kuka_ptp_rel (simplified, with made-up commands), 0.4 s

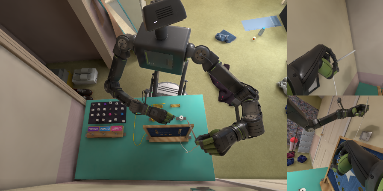R joints 40 19 -54 109 83 -38 -14, 364 152 261, -15 72 -67, 29 68 67, 6, tips 17 32 107, 18 62 108, 7 43 74, -10 40 66, -22 39 59. L joints 53 59 -13 94 121 -48 -9, 522 270 547, 35 -83 -44, -60 17 -79, 0, tips 18 -37 106, 20 -52 108, 7 -45 63, -10 -43 56, -22 -42 50. Torso joints 438. Base. Camera 642 204 1206, -35 -25 -91, -30 94 -14

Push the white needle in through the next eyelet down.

R: PTP_REL {A1 1.64, A2 -2.99, A3 -2.06, A4 -3.05, A5 0.67, A6 0.88, A7 -16.35}
R: GRIP(5.5)
L: PTP_REL {A1 -7.62, A2 -7.53, A3 2.31, A4 -6.58, A5 5.17, A6 -11.71, A7 -21.13}
